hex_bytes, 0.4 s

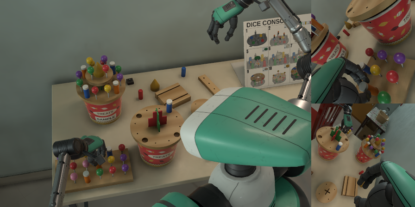R 231 769 1029, 1 100 0, -98 1 -21, 22, tips 15 28 125, 24 65 126, 7 65 126, -10 40 66, -22 40 59. L -207 1054 711, 0 100 0, -42 0 -91, 13, tips 15 -33 124, 24 -60 125, 6 -61 125, -9 -40 62, -21 -39 56. Base. Camera 1126, 0 73 68, 100 0 0

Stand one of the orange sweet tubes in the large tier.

800800800800800800C4C8008008008008008008008008008008008008008008007FC8024618037FF869FF28008008008008008008008008007FB8017DC7FB7FC7E3800800800
